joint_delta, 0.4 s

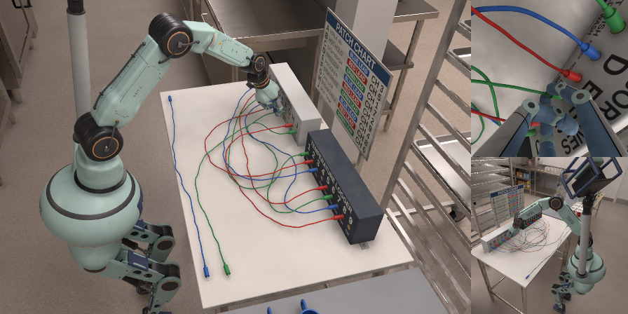R joints -19 30 89 -22 30 35, 599 177 58, 42 0 -91, 91 0 42, 16, tips 0 28 102, 9 -2 146, -11 -1 146. Torso joints 222. Base. Camera 131 -1050 1037, 18 71 -68, 97 -24 0

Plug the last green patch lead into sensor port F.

R503513478504502493511t500500500i501516503m500516503 B500500500
